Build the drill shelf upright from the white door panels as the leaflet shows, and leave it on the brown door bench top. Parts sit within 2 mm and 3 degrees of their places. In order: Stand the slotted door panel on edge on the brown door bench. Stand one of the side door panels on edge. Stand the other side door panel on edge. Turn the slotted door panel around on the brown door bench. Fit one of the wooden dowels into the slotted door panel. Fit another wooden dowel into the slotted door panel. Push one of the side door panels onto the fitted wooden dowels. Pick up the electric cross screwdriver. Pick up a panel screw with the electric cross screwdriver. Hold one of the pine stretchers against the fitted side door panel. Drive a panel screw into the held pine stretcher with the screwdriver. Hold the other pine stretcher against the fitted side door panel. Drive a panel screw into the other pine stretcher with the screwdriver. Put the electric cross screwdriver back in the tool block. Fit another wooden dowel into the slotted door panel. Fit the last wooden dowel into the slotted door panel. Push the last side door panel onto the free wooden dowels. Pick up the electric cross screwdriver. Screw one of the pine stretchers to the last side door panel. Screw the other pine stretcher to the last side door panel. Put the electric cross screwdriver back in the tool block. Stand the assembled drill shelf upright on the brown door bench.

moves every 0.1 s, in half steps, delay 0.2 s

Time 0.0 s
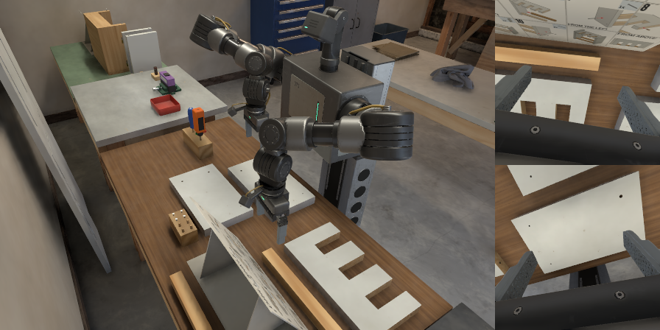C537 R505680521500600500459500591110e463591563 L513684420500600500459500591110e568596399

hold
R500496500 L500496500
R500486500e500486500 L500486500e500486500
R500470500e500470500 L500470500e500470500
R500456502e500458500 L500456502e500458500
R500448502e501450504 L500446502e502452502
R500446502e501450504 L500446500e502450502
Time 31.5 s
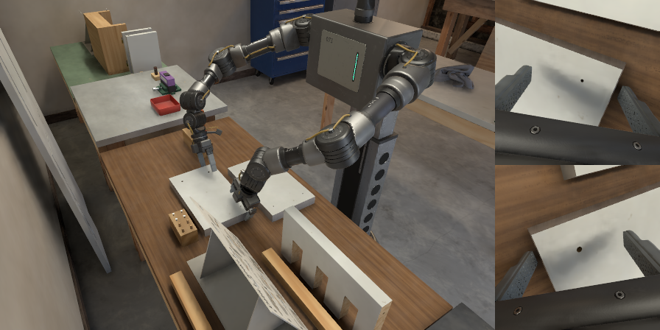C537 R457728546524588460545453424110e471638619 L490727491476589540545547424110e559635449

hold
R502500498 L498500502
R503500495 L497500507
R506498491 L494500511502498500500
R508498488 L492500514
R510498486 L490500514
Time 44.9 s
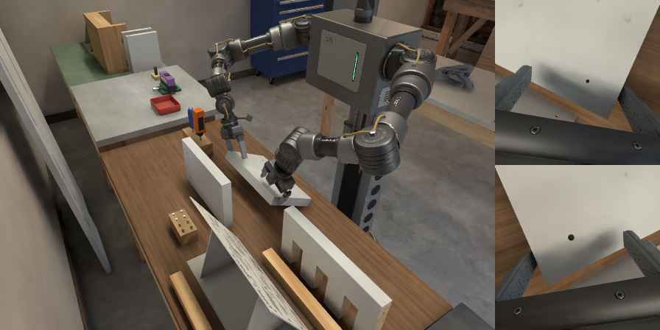C537 R488708543522590464546457422110e470633628 L518708492478590537547543423110e578626429

R492428467 L465428509
R491434465 L467434508
R491440465 L467440508
R494446467 L467446510
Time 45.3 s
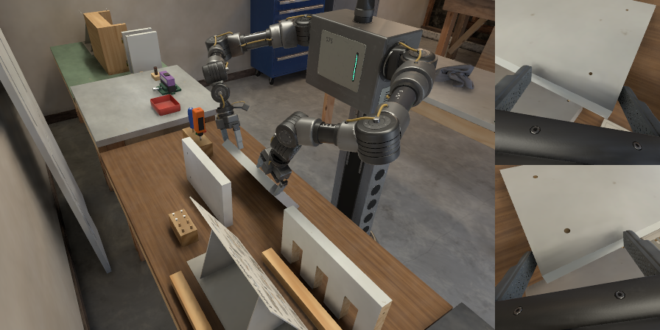C537 R484695541522591463546457422110e468625627 L514695489479590537547543423110e577617428

R496450468 L470448512
R501454473 L476452515
R507458474 L481456518
R512466477 L485464519
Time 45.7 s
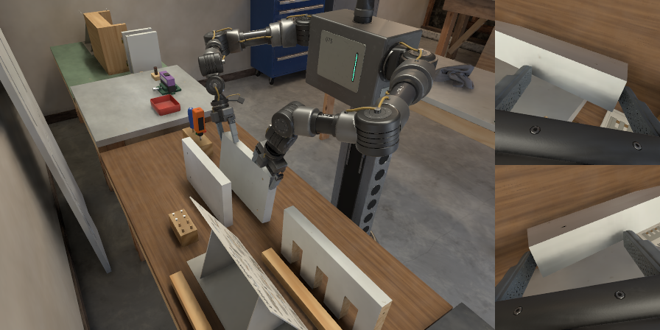C537 R480688539522590464546457422110e467620625 L511688487479591537547542423110e575611428

R514474479 L488472521
R514480479
R512486479 L488486523
hold
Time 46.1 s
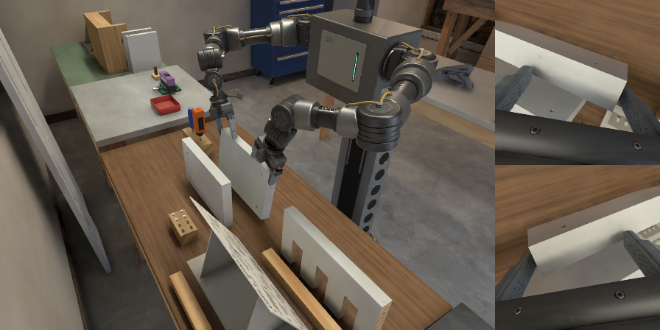C537 R479683538522591464546458422110e466617624 L510683487479591537547542423110e575608428

hold
hold
R515494481 L488494523
R514502479 L488502523
R514512479 L490512522
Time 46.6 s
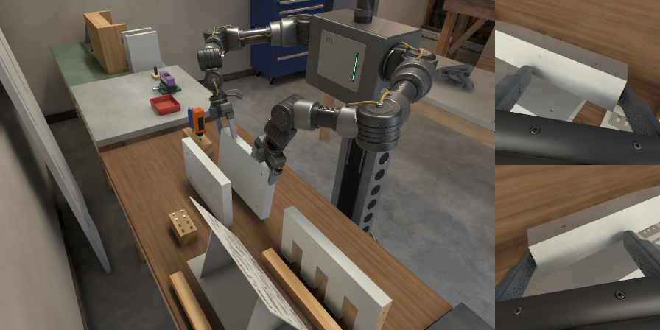C537 R479683538522590464546457422110e466617624 L510683487479591537547543423110e575608428

R514518479 L490518520
R514520479 L490520520
R515518481 L488518523
R512512479 L488512521
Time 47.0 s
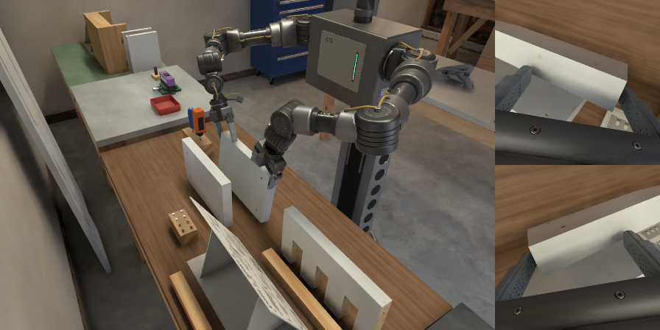C537 R479687538522590464546457422110e467619624 L510688487479590537547543423110e575610429

R510506478 L485504519
R507500474 L481498518
R505498473 L478498514
R501500471 L476498513
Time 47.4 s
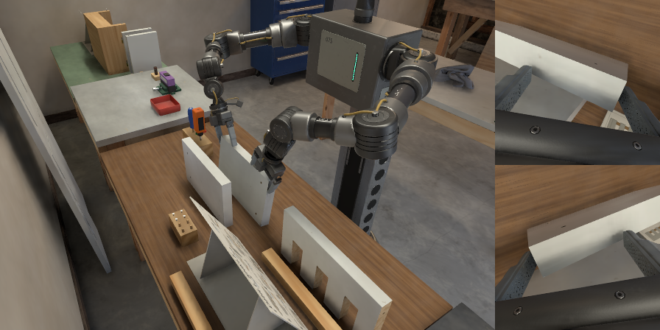C537 R479691538522590464546457422110e467622624 L509691486479590537547543423110e575613429

R498500468 L472500511
R498502470 L472500511
R501502471 L474500513
R505502473 L479500516
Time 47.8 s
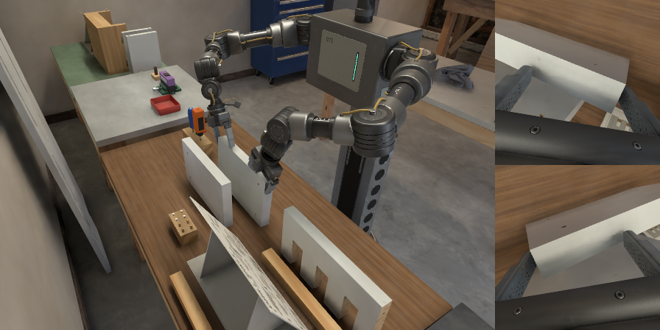C537 R476691536522591464546458422110e467621622 L507692485479591537547542423110e573613430

R507500474 L483500517
L485500519
hold
R514500479
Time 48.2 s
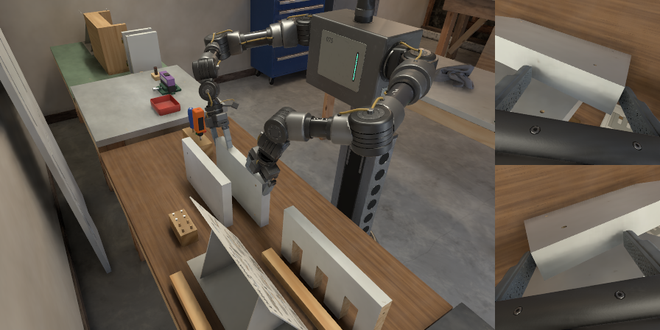C537 R474692535522591464546458422110e467621620 L505692484479591536547542422110e572613431

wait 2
R513500483 L491500518
R510500486 L493500516
R507500493 L498500509
R502500500e502506522 L502500502
